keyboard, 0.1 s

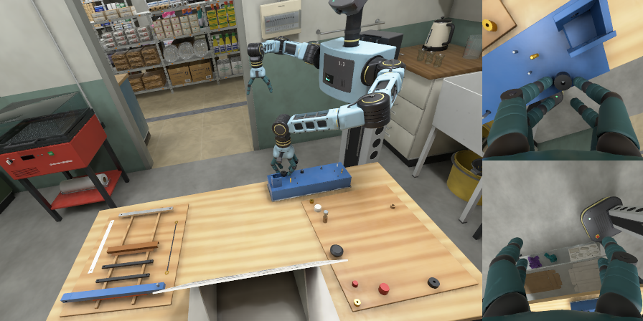R 31 531 1366, 0 100 0, 99 0 -12, 112, tips 19 -66 131, 19 66 131, -19 66 131, -19 -66 131. L 93 687 820, 1 100 1, -94 0 35, 29, tips 19 23 131, 19 -22 131, -19 -20 130, -19 20 130. Base. Camera 770, -9 60 80, 99 14 0

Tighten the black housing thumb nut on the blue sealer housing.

L> a3 q10
